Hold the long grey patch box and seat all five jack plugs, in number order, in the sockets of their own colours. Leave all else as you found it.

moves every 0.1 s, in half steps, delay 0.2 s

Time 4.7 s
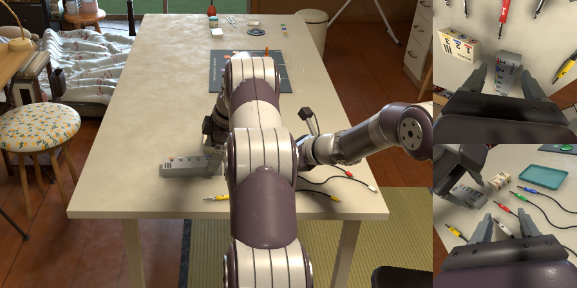C534 R535672494437550560569500573055e588599408 L496673495473595518508520402074e515587423

L493510497491496501500
L497516497494496499500
L502518496
L502516496
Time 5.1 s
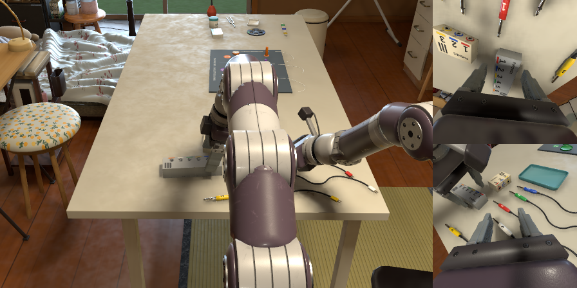C534 R535672494437550560569500573055e588599408 L495675495473595512510515402074e515591425

L502510496
L501502498
hold
L501496498500500500473
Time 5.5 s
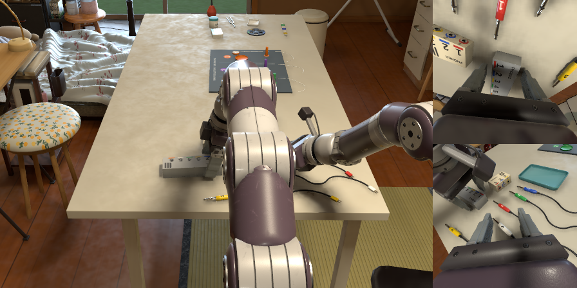C534 R535672494437550560569500573055e588599408 L495678494473596511511514402074e515594426

hold
hold
hold
hold
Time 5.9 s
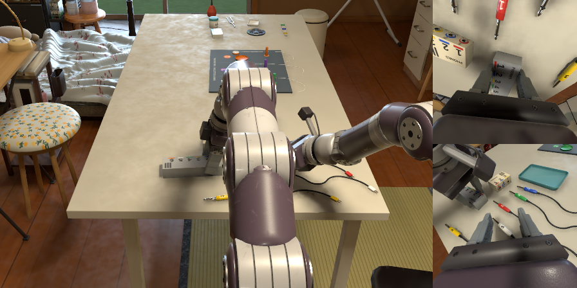C534 R535672494437550560569500573055e588599408 L495678495473596510511514402051e515594426

L502498496500500500495
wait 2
L501498492502510501500
L497498486502522501500
L495498481500530500500
L494498478499534502500
L494498478499534502500
